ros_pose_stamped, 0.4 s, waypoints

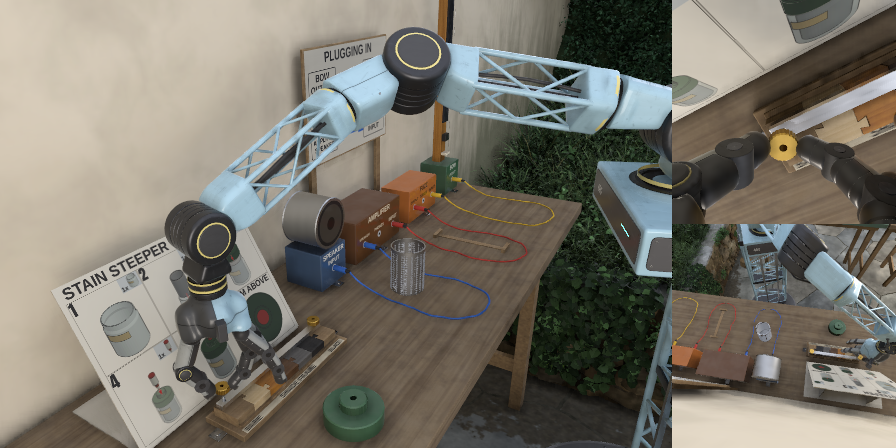R 823 392 80, 0 0 -100, -77 -64 0, 20, tips 0 -23 176, 30 94 177, 0 20 178, -30 94 176. Camera 452 1069 690, 21 -89 -40, -97 -22 -3
pose: {position: {x: 0.8233, y: 0.3918, z: 0.0796}, orientation: {x: -0.905, y: 0.426, z: 0.001, w: 0.001}}
gripper: {position: 0.0198}
thumb: {thumb_x: 0.0000, thumb_y: -0.0232, thumb_z: 0.1758}
index: {index_x: 0.0303, index_y: 0.0942, index_z: 0.1767}
middle: {middle_x: 0.0000, middle_y: 0.0199, middle_z: 0.1781}
ring: {ring_x: -0.0303, ring_y: 0.0940, ring_z: 0.1759}

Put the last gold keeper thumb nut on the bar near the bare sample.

pose: {position: {x: 0.8230, y: 0.3915, z: 0.0769}, orientation: {x: -0.905, y: 0.426, z: 0.001, w: 0.000}}
gripper: {position: 0.0048}
thumb: {thumb_x: 0.0000, thumb_y: -0.0137, thumb_z: 0.1728}
index: {index_x: 0.0303, index_y: 0.0948, index_z: 0.1763}
middle: {middle_x: 0.0000, middle_y: 0.0043, middle_z: 0.1719}
